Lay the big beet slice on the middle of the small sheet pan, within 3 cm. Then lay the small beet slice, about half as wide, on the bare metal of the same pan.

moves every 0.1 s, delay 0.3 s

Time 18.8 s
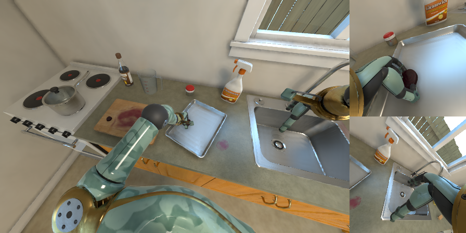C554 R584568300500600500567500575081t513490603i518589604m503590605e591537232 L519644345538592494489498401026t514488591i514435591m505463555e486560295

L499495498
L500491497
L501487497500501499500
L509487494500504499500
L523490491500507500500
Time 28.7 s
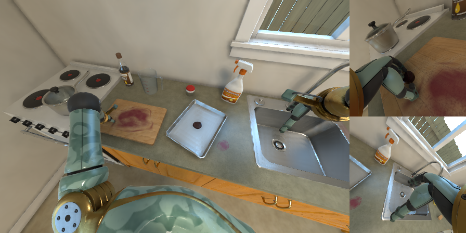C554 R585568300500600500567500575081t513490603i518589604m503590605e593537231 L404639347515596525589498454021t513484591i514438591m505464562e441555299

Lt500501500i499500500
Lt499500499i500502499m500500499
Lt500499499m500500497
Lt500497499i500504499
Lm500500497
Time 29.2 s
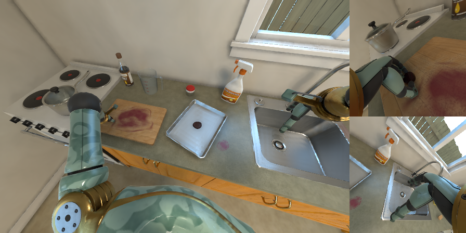C554 R585568300500600500567500575081t513490603i518589604m503590605e592537231 L404639348515596525589498454015t514480591i514443592m505464562e441555299

Lm500500497
hold
Lm500500498
hold
hold
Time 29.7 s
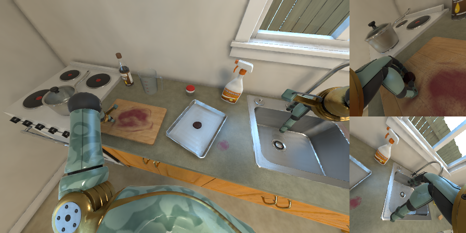C554 R585568300500600500567500575081t513490603i518589604m503590605e592537231 L404639348515596525589498454014t514480591i514443591m505463558e441555299

L500499498
L500496498
L501491499
L504484498
L509479496
L524480494501502500500
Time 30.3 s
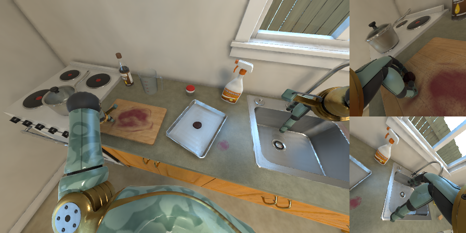C554 R585568300500600500567500575081t513490603i518589604m503590605e593537231 L404638347515596525589498454014t514480591i514443592m505463556e441554299

L538484492500505500500
L545491491500510500500e533488498
L547497491500515500500
L546500490500518500500
L545501490500518499500
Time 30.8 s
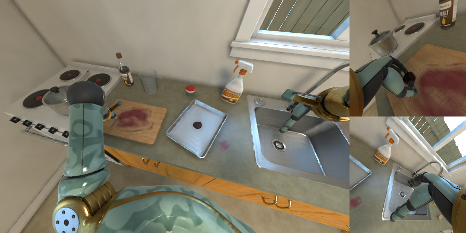C554 R585568300500600500567500575081t513490603i518589604m503590605e593537231 L417629345516596525586498449014t514480591i514443592m505463556e449545297

L545501491500517499500
L545500491500517499500
L546500491499518499500
L546501491499518500500
L546501491500518500500
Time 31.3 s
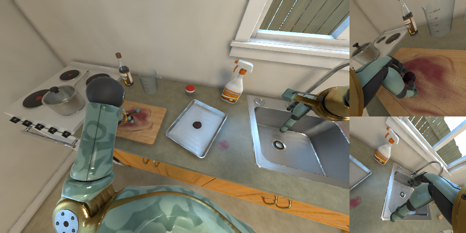C554 R584568300500600500567500575081t513490603i518589604m503590605e592537231 L445628340524596518563499422014t514480591i514443592m505463556e465540294

L546500491500517499500e521500493
L545500491500517499500e520501492
L544500491500518499500e513500493
L544500491500518499500e504497496
L544500491500517499500e502498497
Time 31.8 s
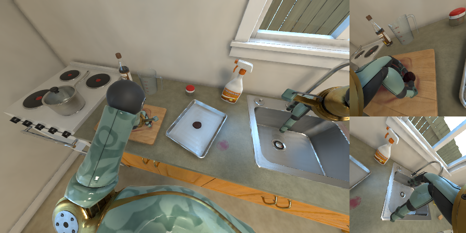C554 R584568300500600500567500575081t513490603i518589604m503590605e592537231 L468629336527596509537499407014t514480591i514443592m505463556e475539290

L544500492500517499500e502499498
L545500492500517499500e502501500
L545501491500515499500e503503501
L544502491500512499500e506506501
L538507492500507499500e511511501
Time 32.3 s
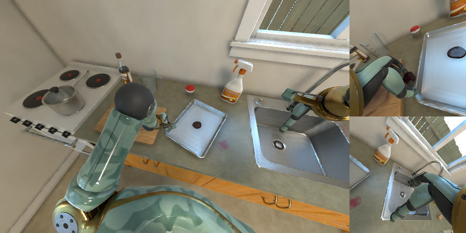C554 R584568300500600500567500575081t513490603i518589604m503590605e592537231 L496629331529596499501499400014t514480591i514443592m505463556e481538286

L529513494e513516502
L516517496e508517506
L505516498e502515509
L499509499
L497503499
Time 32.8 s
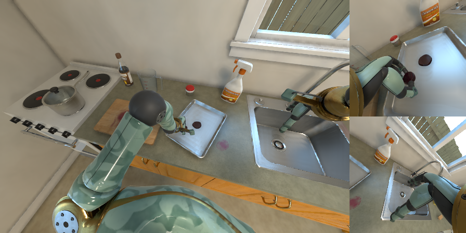C554 R584568300500600500567500575081t513490603i518589604m503590605e591537232 L514633328529596496490499401014t514480591i514443592m505463556e486541286

hold
hold
hold
hold
hold
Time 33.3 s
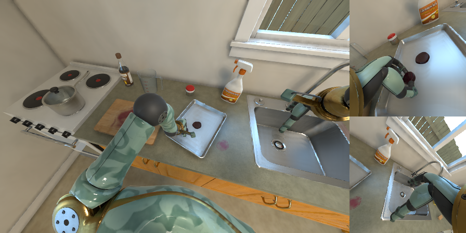C554 R584568300500600500567500575081t513490603i518589604m503590605e592537231 L515637327529596496490499401014t514480591i514443592m505463556e486545288

L497500500
hold
hold
hold
hold
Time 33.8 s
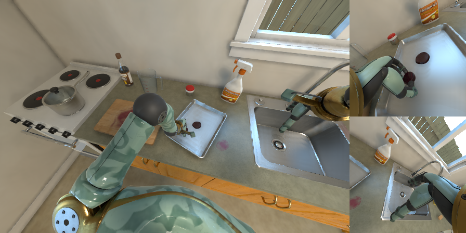C554 R584568300500600500567500575081t513490603i518589604m503590605e591537231 L514637328529596496490499401014t514480591i514443592m505463556e486545288

L499506498499500500500
L499513497499501500500e497513509
L498514498e495514510
L498512499e497513508
L498509499e499510505
L499505498e499507504
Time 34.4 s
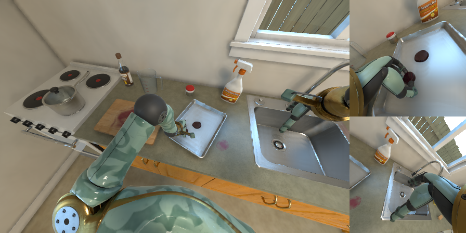C554 R584568300500600501567500575081t513490603i518589604m503590605e591537232 L514639327529596495489498401014t514480591i514443592m505463556e485548290

L499502498e498504503
hold
hold
hold
Lt500499499i501503499m500500499
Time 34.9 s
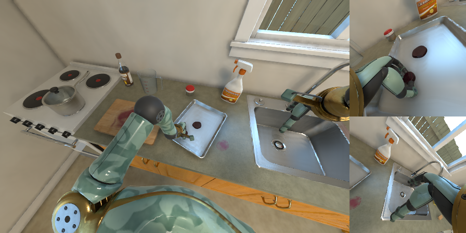C554 R584568300500600500567500575081t513490603i518589604m503590605e592537231 L514644327529596495489498401014t514480591i514443592m505463556e484551293

L499499500t500499500i500501500m500500499
Lt500501500i500499500m500500501
Lt500503500i500498500m500500501
L498499498t499504500i499496500e497501502
L498497498t499505500i499495500e495500503
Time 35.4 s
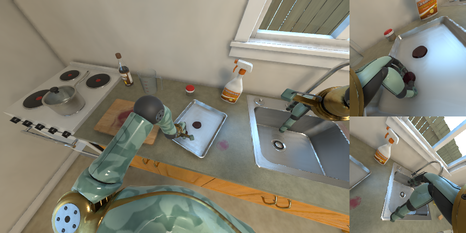C554 R584568300500600500567500575081t513490603i518589604m503590605e591537231 L514643327529596495489498401014t514480591i514443592m505463556e484551293

L499493499t499506500i499493500m500500503e497496500
L499488499m500500504
L498480498m500500504
L497473497t500502500i500496500m500500503
L494467493t500508506i500490506
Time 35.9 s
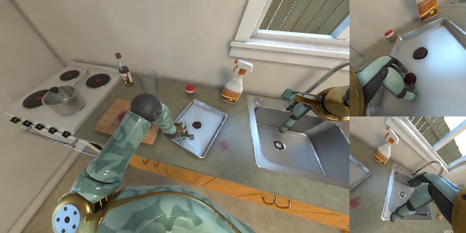C554 R584568300500600500567500575081t513490603i518589604m503590605e591537231 L514641327529596495489498401024t513486591i513436592m505464558e482550293

L491464488
L487464483
L485467481i500499501
L487475483t500501500
L490483487
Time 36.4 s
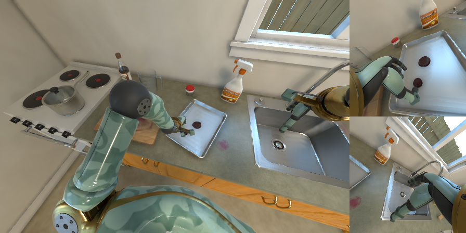C554 R584568300500600500567500575081t513490603i518589604m503590605e591537231 L512624323529596495489498401038t513494596i513425597m505464562e479536286

L494492494
L498498498
hold
hold
hold
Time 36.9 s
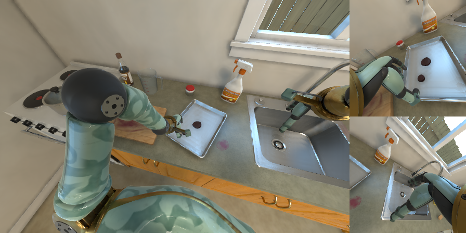C554 R584568300500600500567500575081t513490603i518589604m503590605e592537232 L507614317529596495489498401039t513496596i513425598m505464562e473525277

hold
hold
hold
hold
hold
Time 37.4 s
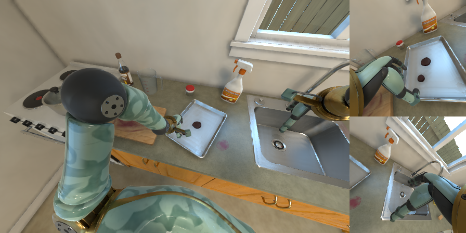C554 R584568300500600500567500575081t513490603i518589604m503590605e592537232 L507614317529596495489498401039t513496596i513425598m505464562e473525277

hold
hold
hold
hold
hold
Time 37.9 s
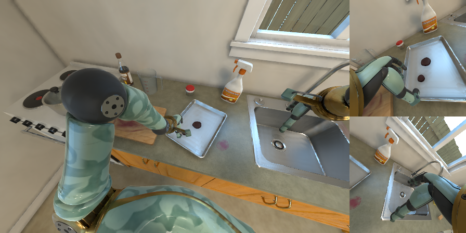C554 R584568300500600500567500575081t513490603i518589604m503590605e592537232 L507614317529596495489498401039t513496596i513425598m505464562e473525277

hold
hold
hold
hold
hold
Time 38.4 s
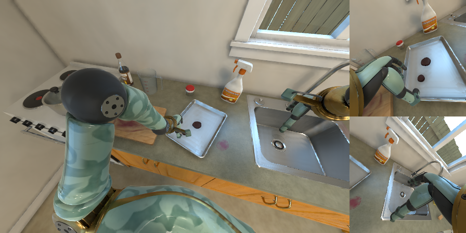C554 R584568300500600500567500575081t513490603i518589604m503590605e592537232 L507614317529596495489498401039t513496596i513425598m505464562e473525277

done
